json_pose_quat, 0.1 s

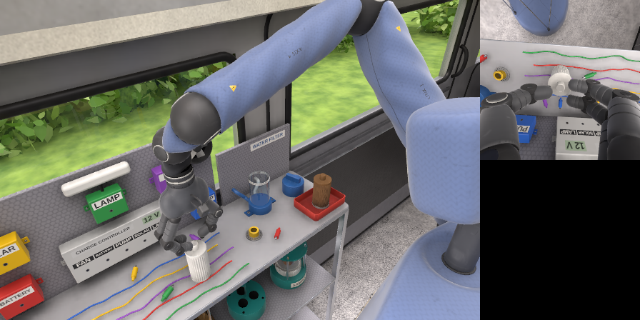R 488 235 129, 0 0 -100, -1 100 0, 24, tips 0 -24 159, 15 22 160, -15 22 160. Camera -15 420 676, 70 -47 -54, -59 -80 -7
{"arm": {"position": [0.488, 0.235, 0.129], "rotation": [0.001, 0.003, -1.000, 0.002], "gripper": 0.024, "thumb": [0.000, -0.024, 0.159], "index": [0.015, 0.022, 0.160], "middle": [-0.015, 0.022, 0.160]}}

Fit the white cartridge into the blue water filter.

{"arm": {"position": [0.488, 0.236, 0.117], "index": [0.015, 0.023, 0.160], "middle": [-0.015, 0.022, 0.161]}}
